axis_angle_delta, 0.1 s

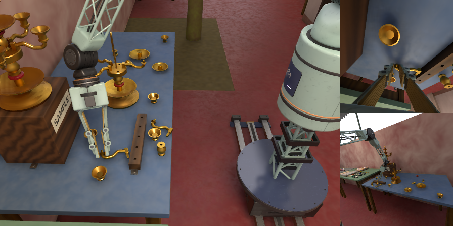R 873 301 43, -17 49 -85, -94 -34 -1, 21. Base. Camera 595 912 784, 3 -74 -67, -100 -4 0

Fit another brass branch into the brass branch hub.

position: 0.0 -0.4 1.6; rotation: -0.40 0.19 -0.90 7.1; gripper: 0.0
base: 0.0 0.0 0.0
